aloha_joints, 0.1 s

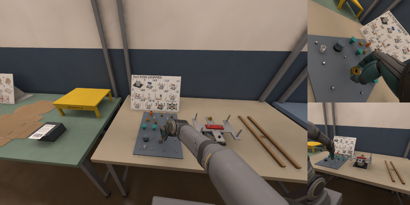R joints -3 -11 16 128 16 27 -18, 409 153 58, 0 0 -100, 90 43 0, 12, tips 13 22 104, 12 56 105, 5 37 54. Torso joints 400. Base. Camera 27 169 563, 82 9 -57, 11 -99 0
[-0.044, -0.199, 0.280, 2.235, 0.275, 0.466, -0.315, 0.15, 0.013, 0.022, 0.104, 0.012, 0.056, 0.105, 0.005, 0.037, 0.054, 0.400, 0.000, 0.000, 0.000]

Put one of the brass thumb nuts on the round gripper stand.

[-0.047, -0.230, 0.061, 2.112, 0.410, 0.694, -0.652, 0.00, 0.014, 0.034, 0.101, 0.014, 0.044, 0.102, 0.005, 0.037, 0.053, 0.400, 0.000, 0.000, 0.000]
